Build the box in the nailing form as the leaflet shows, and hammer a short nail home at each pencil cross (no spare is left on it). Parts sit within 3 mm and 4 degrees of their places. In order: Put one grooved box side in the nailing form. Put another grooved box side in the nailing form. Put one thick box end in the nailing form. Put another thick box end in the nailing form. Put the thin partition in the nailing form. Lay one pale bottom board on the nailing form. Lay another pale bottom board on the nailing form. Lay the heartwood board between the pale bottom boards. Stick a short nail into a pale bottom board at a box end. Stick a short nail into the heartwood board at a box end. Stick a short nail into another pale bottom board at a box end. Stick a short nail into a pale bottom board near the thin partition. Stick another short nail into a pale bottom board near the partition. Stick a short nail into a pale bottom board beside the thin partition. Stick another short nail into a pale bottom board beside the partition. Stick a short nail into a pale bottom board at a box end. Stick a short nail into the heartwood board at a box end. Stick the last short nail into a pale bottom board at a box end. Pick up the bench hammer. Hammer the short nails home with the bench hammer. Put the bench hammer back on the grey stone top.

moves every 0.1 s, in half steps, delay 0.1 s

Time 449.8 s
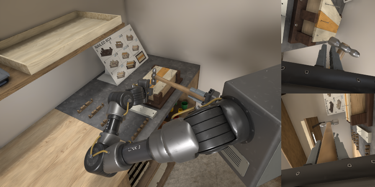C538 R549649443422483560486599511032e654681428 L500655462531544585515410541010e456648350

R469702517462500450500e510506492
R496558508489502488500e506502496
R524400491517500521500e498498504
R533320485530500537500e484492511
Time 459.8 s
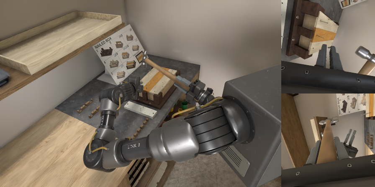C538 R532636445430477567483597516032e630681420 L489655469531544585515410541010e455646354

hold
hold
hold
R500592502481498481500
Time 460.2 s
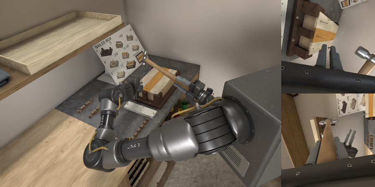C538 R532636445430478568484597516032e629681419 L489655469531544585515410541010e455646354

R498666502464498464500e535524470
R502616500477500475500e525516483
R502470500511500512500
R502392502527500525500
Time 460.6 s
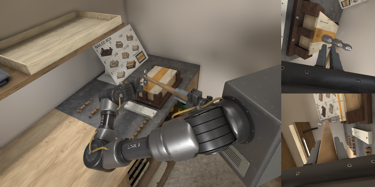C538 R532656446428499569499600501032e634684416 L489655469531544585515410541010e455646354

R502386500529500531500
R500510498502500500500e506502500
R500626496473500471500e521516477
R502598498479500479500
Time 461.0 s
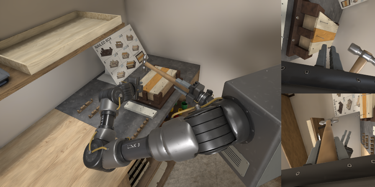C538 R532642446428483568488599512032e631682419 L489655469531544585515410541010e455646354

R502468500511502514500
R502392502527500527500
R502388500529500529500e485482529
R502508498502500500500e506498506
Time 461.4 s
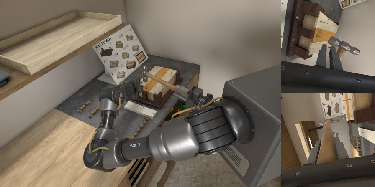C538 R532647446428490569493599507032e632683417 L489655469531544585515410541010e455646354

R500624498471500471500e519516477
R500598498479500479500e519516479
R502470500513500511500e502498508
R502392502527500527500e485484527
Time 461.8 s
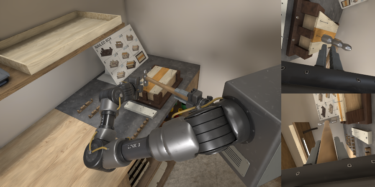C538 R532656446428499569499600501032e634684416 L489655469531544585515410541010e455646354

R502388500529500531500
R500508498502500502500
R500624498471500471500e521516475
R502594498481500481500
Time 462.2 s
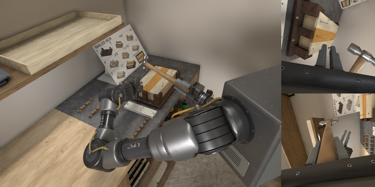C538 R532642446429483568488599512032e631682419 L489655469531544585515410541010e455646354

R504464498517500517500
R502386502536500534500
R502384500536500536500
R500518500498500496500e502502500
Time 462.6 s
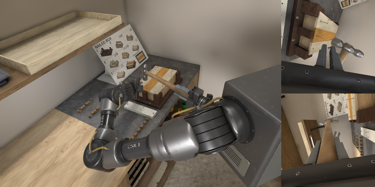C538 R532646446428485568489599511032e633682418 L489655469530544585515410541010e455646354

R498644498460500460500e513516469
R500610498469500469500
R502468498511500512500
R504382500533500533500
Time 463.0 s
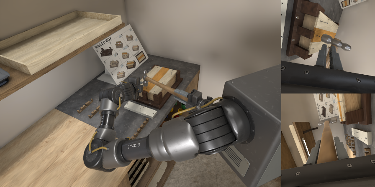C538 R532656446428498569499600501032e634684416 L489655469530544585515410541010e455646354

R504374500538500538500e486480535
R500512500500500500500e504500504
R498642500460500460500e515516471
R500608498471500471500
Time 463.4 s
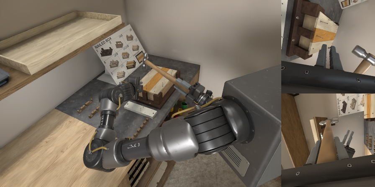C538 R532642446429479567485598515032e632681420 L489655469531544585515410541010e455646354

R502468498511500512500
R504384500533500533500
R504374500538500538500e488482537
R500514500500500500500e504500504
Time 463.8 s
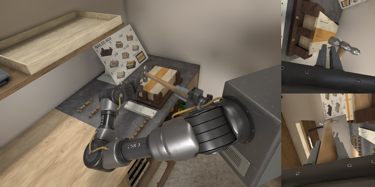C538 R532647446428487568491599509032e633683418 L489655469531544585515410541010e455646354

R498638498460500462500e515516471 L502498498
R506600492471500469500e513518469
R515444487513500511500e498500502
R519352485536500534500e487488523
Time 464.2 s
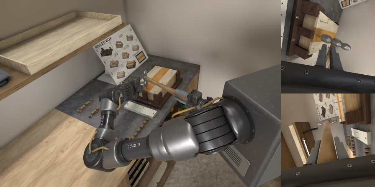C538 R532656445428499569499600501032e634684416 L489655469531544585515410541010e455646354

R519326483544500546500e482478535
R515384485531500533500
hold
hold
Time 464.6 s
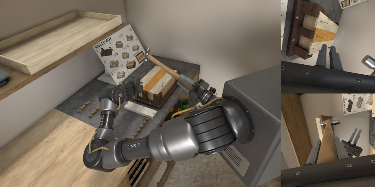C538 R535630443431469566478595522032e631681420 L489655469531544585515410541010e455646353

R500496500504500504500
hold
hold
R502492502504502504500
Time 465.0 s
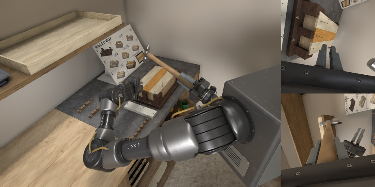C538 R535629443431469566478595522032e630681420 L489655469531544585515410541010e455646354

R498516508498504498500
R477642523469504471500e515516473
R461752532446502446500e526524465
R481664519466500465500e523516483
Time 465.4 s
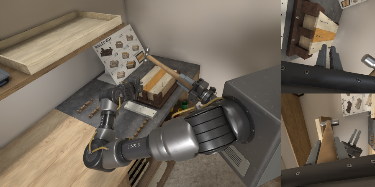C538 R534637445431478569485598515032e630682418 L489655469530544585515410541010e455646354

R512462499511498512500e509498512
R531342487531498531500e493486528
R529330485536498538500e487482533
R498514502502498502500e510500508
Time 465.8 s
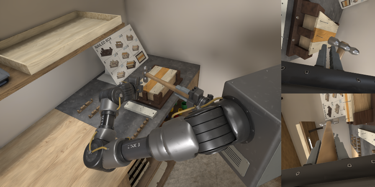C538 R533646446429489569492599508032e633683417 L489655469531544585515410541010e455646354

R471698521458498458500e523514483
R481656517466500465500e517512483
R510462498508502510500e498496506
R527344483533500531500e485488519
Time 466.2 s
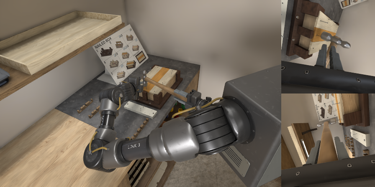C538 R531658448428498569498600501033e635683418 L489655469530544585515410541010e455646354

R525330481538500538500e481484523
R496516500500500502500e506500502
R471700521456500458500e519514479
R479656517466500465500e517514481
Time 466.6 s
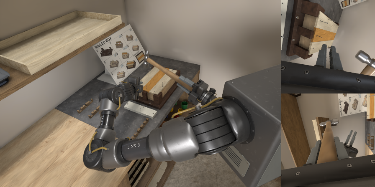C538 R534638445430478568484598515032e633682420 L489655469531544585515410541010e455646354

R508466498508500508500e500498504
R527344483531500531500e483486519
R527330481536500538500e481484525
R496516500500500500500e504502502
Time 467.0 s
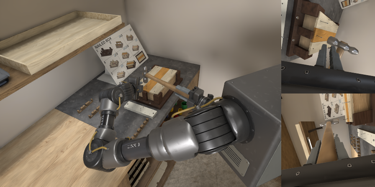C538 R534646447428488569492599508031e633682419 L489655469531544585515410541010e455646354

R469700521458500456500e519514479
R479658517468500465500e517512481
R508466498508500510500e502498504
R529346483531500531500e485488519
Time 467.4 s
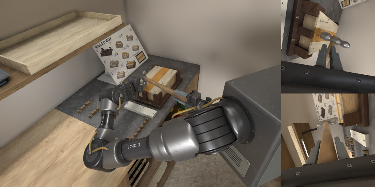C538 R531659448428497569498600502033e635683418 L489655469530544585515410541010e455646354

R527330481536500538500e479484523
R496516500500500502500e504500502
R469698521458500458500e517514477
R479658519466500465500e517512481
